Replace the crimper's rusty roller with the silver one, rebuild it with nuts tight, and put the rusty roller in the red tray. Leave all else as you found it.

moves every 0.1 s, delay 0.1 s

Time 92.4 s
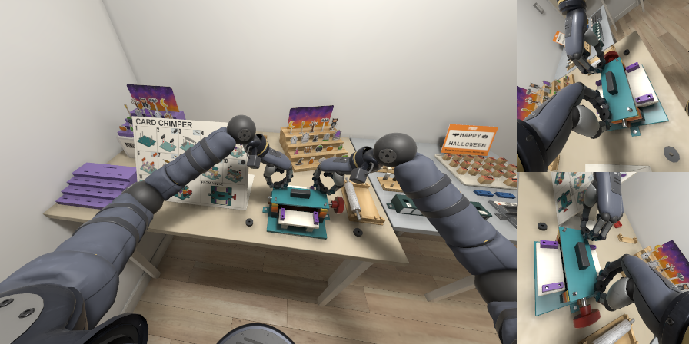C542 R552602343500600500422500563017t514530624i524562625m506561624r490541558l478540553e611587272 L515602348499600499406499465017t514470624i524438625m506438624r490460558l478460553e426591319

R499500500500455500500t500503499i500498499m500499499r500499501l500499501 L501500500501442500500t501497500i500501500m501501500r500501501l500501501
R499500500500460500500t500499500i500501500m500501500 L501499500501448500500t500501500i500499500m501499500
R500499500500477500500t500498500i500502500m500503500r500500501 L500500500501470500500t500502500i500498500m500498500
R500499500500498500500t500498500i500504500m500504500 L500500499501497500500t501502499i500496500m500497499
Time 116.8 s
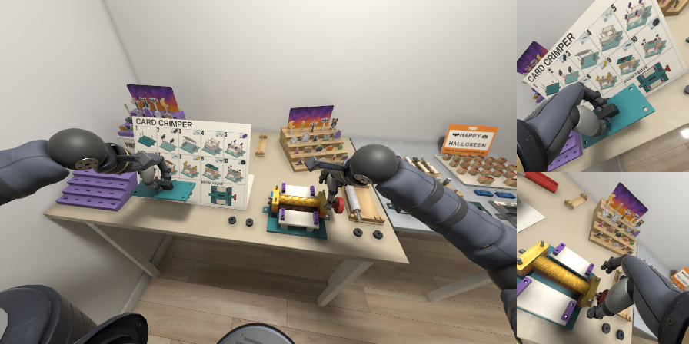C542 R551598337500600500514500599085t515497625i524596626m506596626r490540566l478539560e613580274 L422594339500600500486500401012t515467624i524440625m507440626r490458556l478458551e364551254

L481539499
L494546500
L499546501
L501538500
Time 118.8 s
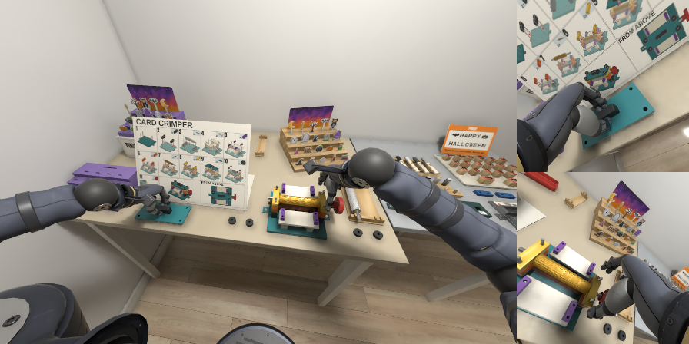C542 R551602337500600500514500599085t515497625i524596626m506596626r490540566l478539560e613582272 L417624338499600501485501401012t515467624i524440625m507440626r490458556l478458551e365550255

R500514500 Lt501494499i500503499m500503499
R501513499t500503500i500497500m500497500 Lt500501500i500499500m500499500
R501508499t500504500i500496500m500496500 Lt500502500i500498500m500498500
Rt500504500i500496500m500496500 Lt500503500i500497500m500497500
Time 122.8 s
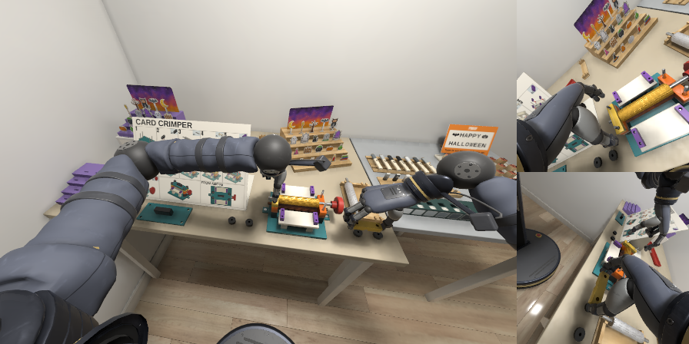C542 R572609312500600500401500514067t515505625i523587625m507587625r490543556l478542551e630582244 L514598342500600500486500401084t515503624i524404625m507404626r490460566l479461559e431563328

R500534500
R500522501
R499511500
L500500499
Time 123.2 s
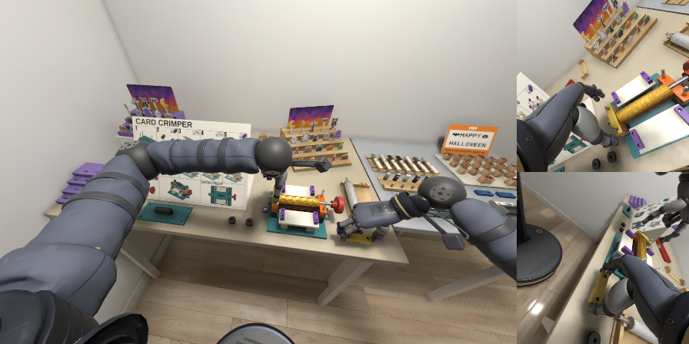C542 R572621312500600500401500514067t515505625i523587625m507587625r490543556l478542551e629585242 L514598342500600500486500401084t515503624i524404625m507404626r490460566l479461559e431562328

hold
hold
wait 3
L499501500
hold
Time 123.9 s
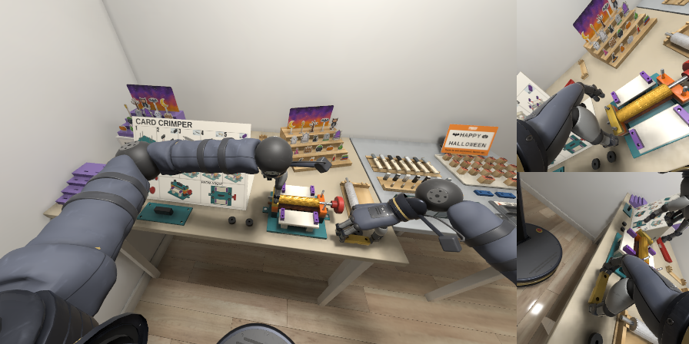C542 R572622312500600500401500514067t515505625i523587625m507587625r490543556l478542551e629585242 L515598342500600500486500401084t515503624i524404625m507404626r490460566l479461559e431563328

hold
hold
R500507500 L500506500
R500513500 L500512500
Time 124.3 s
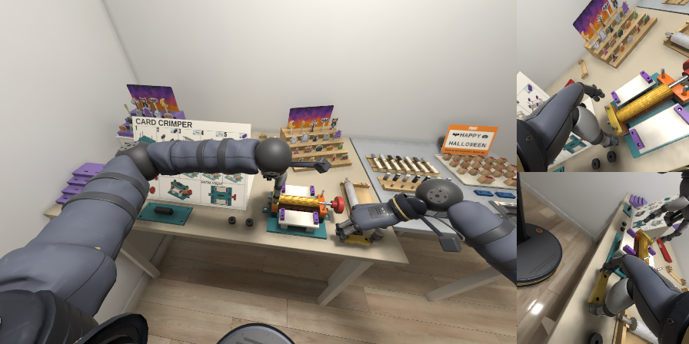C542 R572623312500600500401500514067t515505625i523587625m507587625r490543556l478542551e629586242 L514599342500600500486500401084t515503624i524404625m507404626r490460566l479461559e431563328

R500513500 L499515500
R500509500t501518499i500491500m499491499 L499515500
Rt500506500i500497500m500497500 L500514499
Rt500499500i500501500m500501500 L500512499t500496500i500504500m500504500
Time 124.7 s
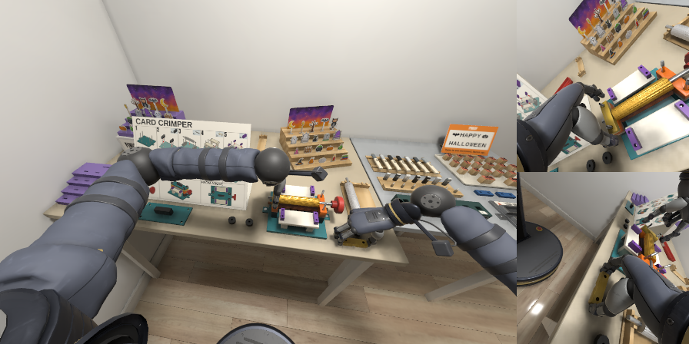C542 R572627312500600500401500514068t515504624i524587625m506587625r490543556l478542551e629587241 L514606342500600500486500401084t515503624i524404625m507404626r490460566l479461559e431567328

Rt500498500i500502500m500502500 L500508500t500495500i500505500
Rt500498500i500504500m500504500 Li500505500m500505500
Rt500497500i500504500m500505500 Lt500496500i500505500m500505500
Rt500493500i500509500m500511500r500498504l501498503 Lt500496500i500505500m500505500
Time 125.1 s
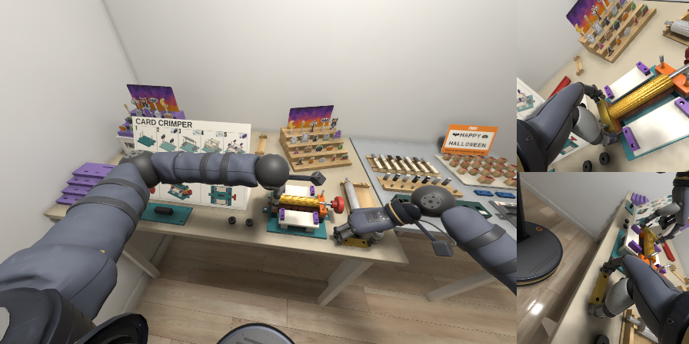C542 R572627312500600500401500514074t515501624i524591625m506590625r490543556l478542551e629587241 L514608342500600500486500401073t515497625i524410625m507409626r490460566l479461559e430568328

Rt500495500i500507500m500511500r500499504l501497505 Lt500496500i500505500m500505500
Rm500509500r500498507l501498506 Lt500501500i500501500m500505500
Rr500500504 Lt500492500i499504500m500503499
Rr500500503l500500504 Lt501482500i499508500m499507499r500500497l500500498
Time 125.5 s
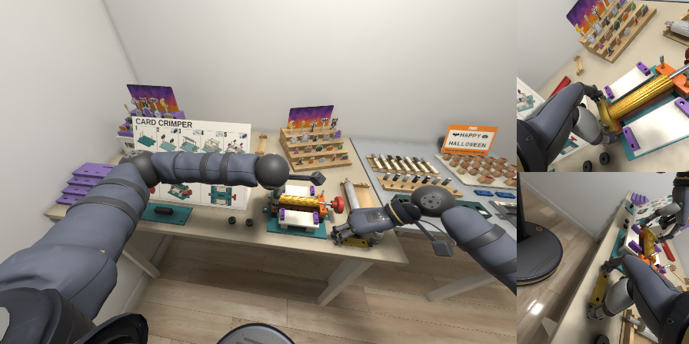C542 R572627312500600500401500514088t515496624i524597625m506601625r490541562l479539557e629587241 L514608342500600500486500401069t515497624i524412625m507412626r490460566l479461559e430568327

Rm500500501r500500502l500500502 Lt501474498i499512500m499510498l501500497
R500499500m500499500r500500502 Lm500511499r500500497
R500489500m500498500l501500501 Lt501476498i499513500m500512499r500500497l501499498
R500477500m500497500r500500501 Lm500513498l501499498
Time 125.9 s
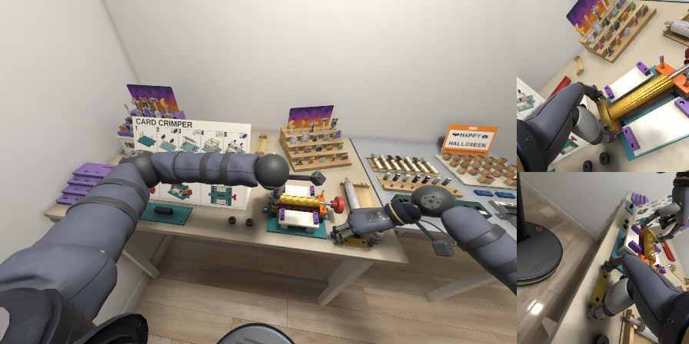C542 R572625312500600500401500514088t515496624i524597625m506601625r490541565l478539559e629586241 L514608342500600500486500401066t515494625i524412625m506412625r490460562l479460556e430568327

R499466500m500497500r500499501 Lr500500497l500500498
R499459500 L500499500l500500498
R499455500 L500494500m500512498r500499497l500500498
R498456501500501500500t500504500i500495500m500496500 L500489500
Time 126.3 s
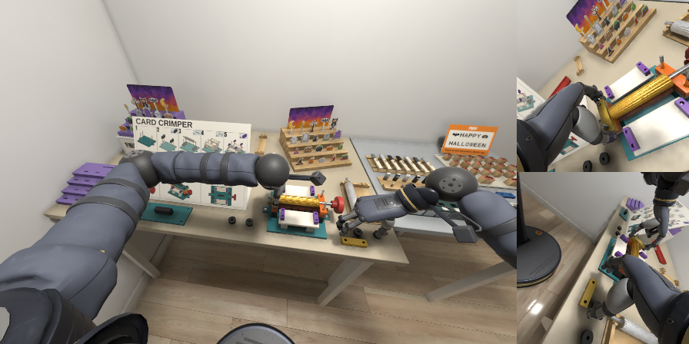C542 R572608312500600500401500514087t515496624i524597625m506598625r490540566l479539560e630581244 L514607342500600500486500401066t515494625i524413625m506413625r490460559l479460553e431568328

R491463506500509500500t500512500i500487500m500488500 L500483500r500499498l500499498
R483473512500519500500t500512500i500487500m500488500 L500479499e502486502
R474485519500532500500t500511500i500488500m500488500 L500476500
R467494524500542500500t500511500i500488500m500488500 L498477500500501500500r500499499l500499499
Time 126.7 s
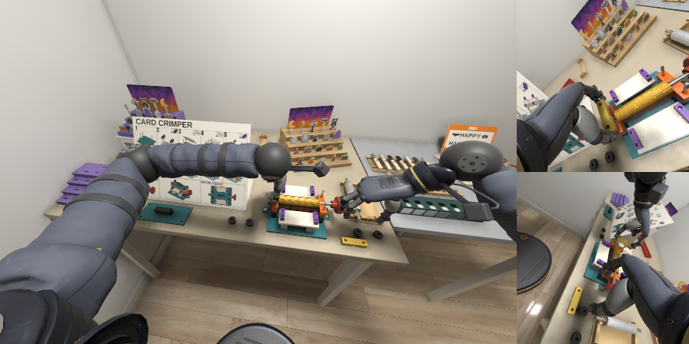C542 R565596317501600500409501541060t515509625i524583625m506585625r490540566l479539560e629578250 L514598342500600500486500401066t515494625i524413625m507413625r490459557l478459551e431563328

R463499526500545500500t500510500i500495500m500489500 L488483498500507500500
R461500527501546500500t500508500i500495500m500495500 L476489496500516500500
R459500528501546500500t500502500i500497500m500497500 L460494495499527500500
R460500527501545500500t500503500 L447498493499535500500
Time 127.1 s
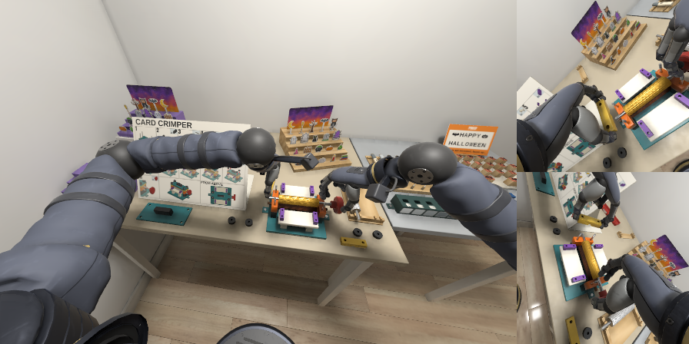C542 R549595329500600499456501590041t515518625i524575625m506575625r490540566l479539560e620579265 L504593340500600500463500407066t515494625i524413625m507413625r490458556l478458551e415561324

R464500525501542500500t500505499i500498499m500496499 L442500491500538500500
R469500522501537500500t500502500i500499500m500499500 L443500490500539500500
R479504514501526500500 L447500491499537500500
R490509507500514499500 L450500492499535499500
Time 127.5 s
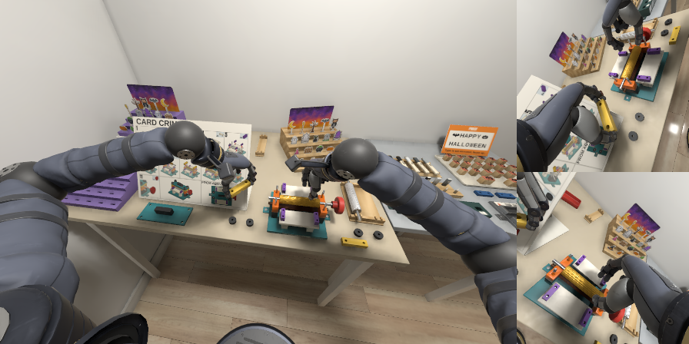C542 R536596338500600500508500600037t515521624i524573625m506573625r490540566l479539560e604579283 L480593336499600500419499442066t515494625i524413625m507413625r490458556l478458551e385561302

R496510504500507499500 L452501493500535499500
R499505502500503500500 L454505493500535500500
L457511494499533500500
R500500500 L470527496499521500500
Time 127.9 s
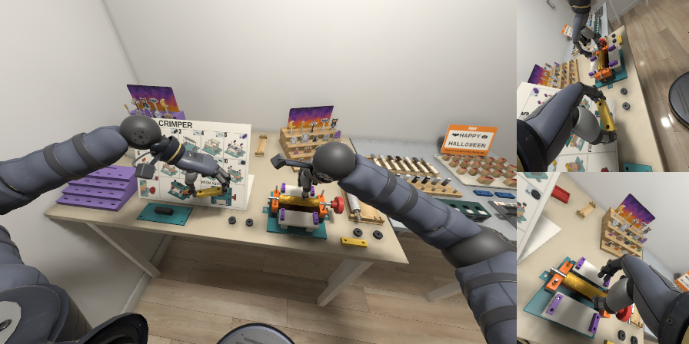C542 R535598339500600500514500599037t515521625i524573625m506573625r490540566l479539560e600580285 L460595333500600500401500490066t515494625i524413625m507413625r490458556l478458551e374559286

L485542498499508500500
L494548499
L499547499
L500538499
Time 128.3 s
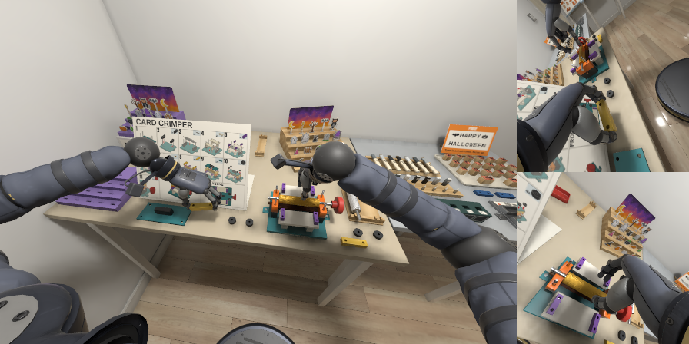C542 R534598339500600500514500599037t515521625i524573625m506573625r490540566l479539560e600580285 L456615333500600499400500497066t515494625i524413625m507413625r490458556l478458551e372561283

L500525500
L500512500
L500504500
hold
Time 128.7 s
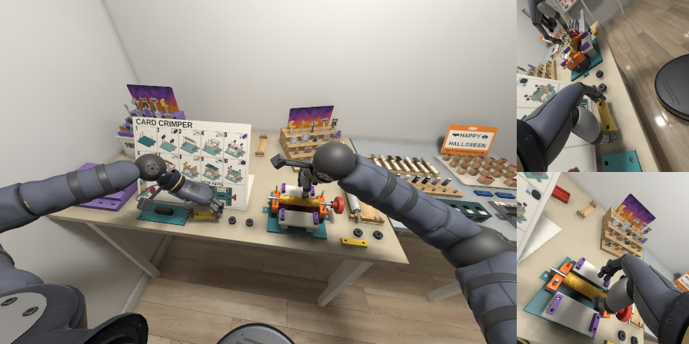C542 R534598339500600500514500599037t515521625i524573625m506573625r490540566l479539560e600580285 L456622333500600500400500497066t515494625i524413625m507413625r490458556l478458551e373563284

hold
R500506499 L500506500t501472497i500515499m499514498r499499499
R500513499 L500512500t501468496i499517499m499516498e501500502
R500515500 L500512499t501467495e501499502
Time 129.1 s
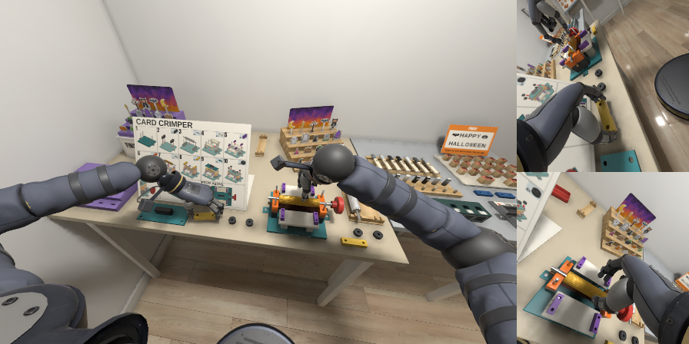C542 R534601339500600500514500599037t515521625i524573625m506573625r490540566l479539560e601581284 L456625333500600499400500497066t514494625i524413625m506413625r490457556l478458551e373563284

R500515500 L500508500t501475497i499513499m500512498
R500515500e503505496 L500504500t501492500i500504500m500504499
R500515500 Lt500501500i500499500m500499500
R500514500 Lt500502500i500497500m500497500
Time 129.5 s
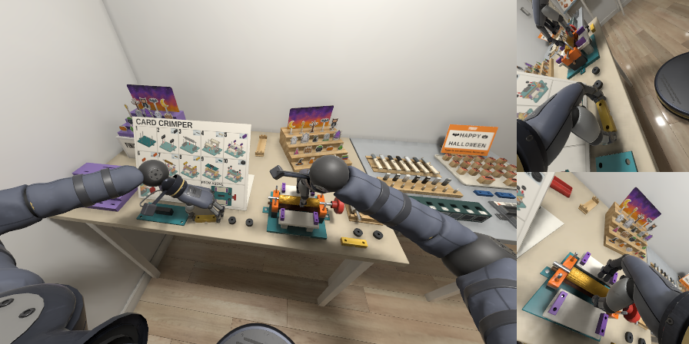C542 R534608339500600500514500599037t515521625i524573625m506573625r490540566l479539560e601584282 L456627333500600500400500497068t514496624i524412625m506412625r490457556l478458551e373563284

R500513499t500504500i500496500m500496500 Lt500502500i500496500m500496500
R501507500t500505500i500495500m500495500 Lt500503500i500496500m500495500
R500502500t500505500i500495500m500495500 Lt501507500i500493500m500491500r500502504l501502504
R500500500t500505500i500495500m500495500 Lt501505500i500494500m500490500r500501503l500501503
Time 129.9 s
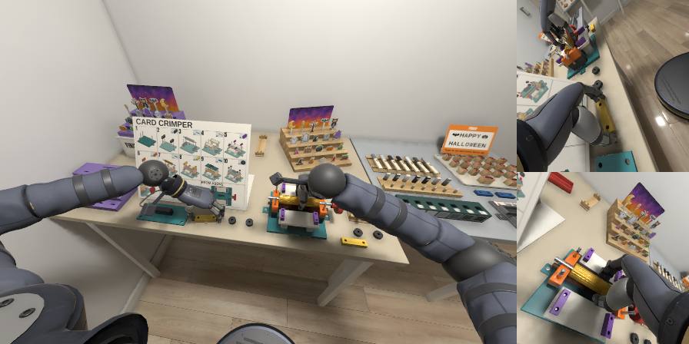C542 R534611339500600500514500599028t515525625i524568625m506568625r490540566l479539560e602586281 L456627333500600500400500497079t514501624i524407625m506407625r490458557l478459551e373563284

Rt500505500i500495500m500495500 Lm500492500r500502506l501502506
Rt500505500i500495500m500498500 Lt500501500l500501503
Rt501511497i499495498m500496498r500500499l500500499 Ll500500503
Rt502522492i498490496m500490495r500500497l500500497 Lr500500502l500500502
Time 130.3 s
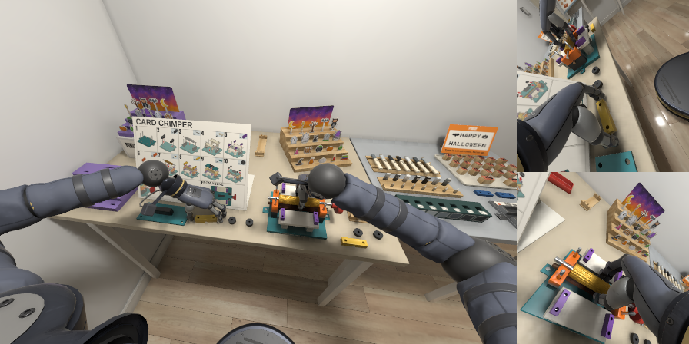C542 R534611339500600500514500599023t515528625i524565626m506566625r490540566l479539559e602586281 L456627333500600500400500497088t515504624i524403625m506399625r490460562l478460557e373563284

Rt503531487i498485494m499486493 L501499500m500501500r500500502
Rt503529488m499486494r500500497l501500497 L500490500r500500502
Rt503530488m499486494r500500497 L500478500m500502500r500500502l501500501
Rl501501498 L500466500m500503500l501500501
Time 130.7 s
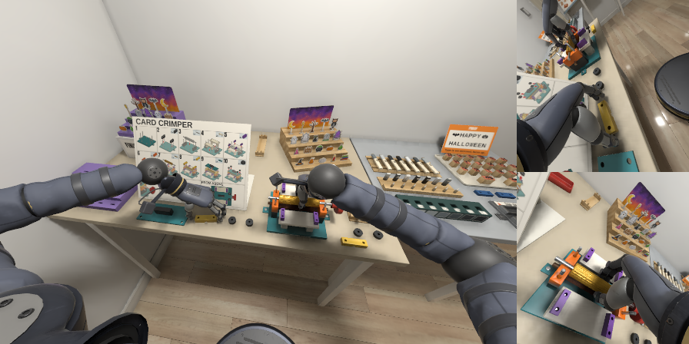C542 R534611339500600500514500599021t515529624i524565625m506565624r490540562l479539556e602586281 L456622333500600500400500497087t515504624i524403625m506400625r490460565l478461558e373562284

R500498500r500500497l500500498 L500460499
R500494500 L501457500r500500501
R500489500r500501497l500500498 L503457500499499500500
R500481500 L512462501499493500500
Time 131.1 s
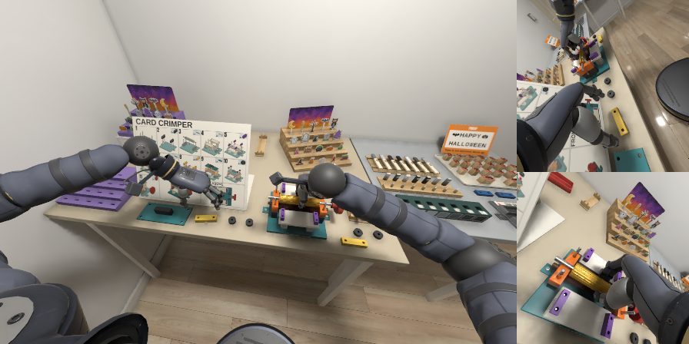C542 R534610339500600500514500599021t515529624i524565625m506565625r490540559l479540553e601585281 L456604333500600499400500496086t515504624i524403625m506403625r490460566l479461559e372559283

R500476499 L523470503500485500500t500499500m500501500
R500474499r500501499l500501499 L536483505500475501500i500501500
R500476500 L546494506500468501500t500499500
R502480503500498500500 L550499507500466500500e526503538
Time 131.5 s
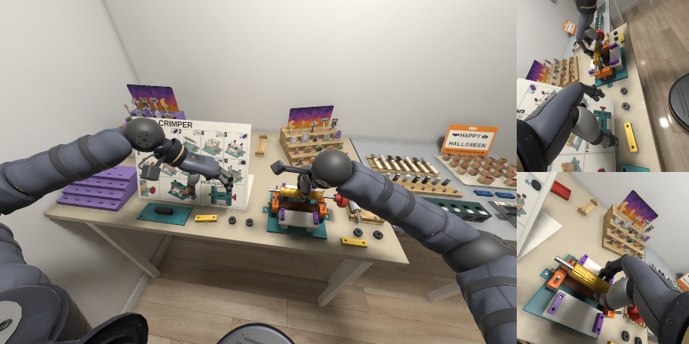C542 R534600339500600500514500599021t515529624i524565625m506565625r490541557l478541552e601581284 L471596335499600499407498462084t515503624i524404625m506403625r490460566l479461559e378560293

R506484508500497500500r500501499l500501499 L550500508501466500500e537505545
R511487514500495499500 L552500508501464500500e550509551
R519492524500491498500 L557500508501461499500
R528496535501487498500 L559499509501460499500
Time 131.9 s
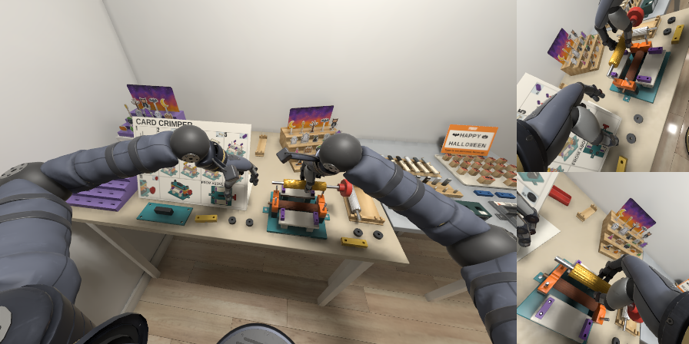C542 R539596346502600500505500600021t515529624i524565625m506565625r490542556l478542551e603577284 L494596339500600499440499420084t515503624i524404625m506403625r490460566l479461559e400563315

R533499541501485498500 L556500508501462500500
R535498544501484498500e509491496 L547502506501468501500
R535497545501483498500e504488501 L529507503501479501500
R533498544501483498500 L513510501500489500500
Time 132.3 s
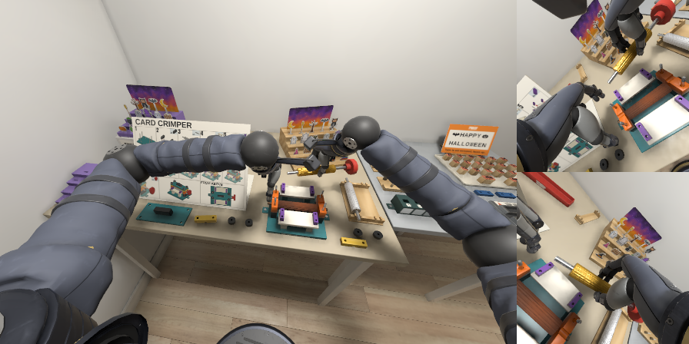C542 R554596364505600500481501598021t515529624i524565625m506565625r490542556l478542551e605573282 L513596342500600500482500402084t515503624i524404625m506403625r490460566l479461559e429564328

R529502540502484498500 L503507500500496500500
R524509533502486498500
R516520521501492499500 L500500499
R507529510
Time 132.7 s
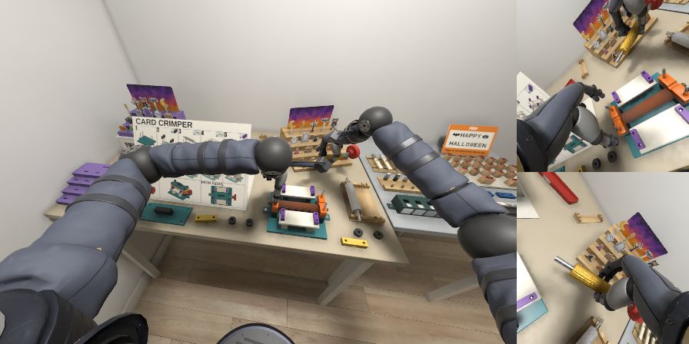C542 R565601379506600502463500593021t515529624i524565625m506565625r490542556l478542551e603573285 L514598342500600500486500401084t515503624i524404625m506403625r490460566l479461559e432565328

R502534503
R500532500
R498525499
R499517499
